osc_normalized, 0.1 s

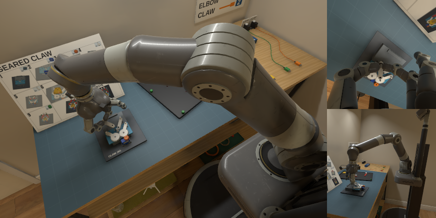R 518 449 881, 5 -5 -100, 56 -83 7, 5, tips 0 -16 158, 30 96 176, 0 12 160, -30 95 176. Base. Camera 53 415 1474, 53 -27 -80, -50 -87 -4

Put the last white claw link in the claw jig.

[0.001, -0.005, -0.017, 0.000, 0.000, 0.000, 1.00, 0.000, 0.000, 0.000, 0.000, 0.000, 0.000, 0.000, 0.000, 0.000, 0.000, 0.000, 0.000, 0.000, 0.000, 0.000]
